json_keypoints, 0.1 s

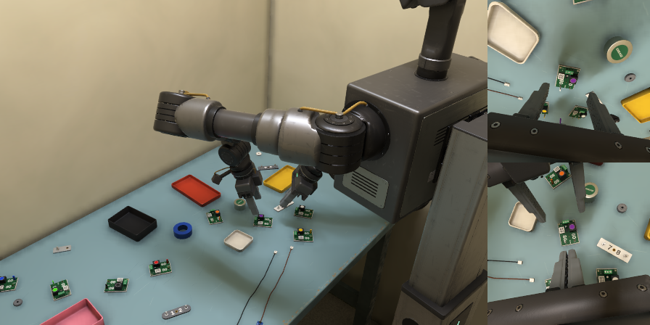R 373 96 89, 35 36 -86, 71 -70 0, 2. L 435 159 77, -17 -27 -95, 70 -71 7, 62. Base. Camera -436 889 954, 66 -52 -54, -61 -79 1
{"right": {"points": [330.9, 52.5, 192.4, 365.5, 103.9, 89.0, 380.9, 88.7, 88.9]}, "left": {"points": [454.9, 190.8, 191.1, 463.5, 129.8, 80.3, 405.8, 187.5, 74.3]}, "base": [0.0, 0.0, 0.000]}

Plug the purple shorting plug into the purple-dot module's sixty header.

{"right": {"points": [347.6, 58.7, 188.9, 382.7, 108.4, 85.0, 396.8, 94.3, 84.9]}, "left": {"points": [472.4, 198.8, 182.5, 465.7, 131.1, 75.5, 408.0, 189.1, 73.7]}}
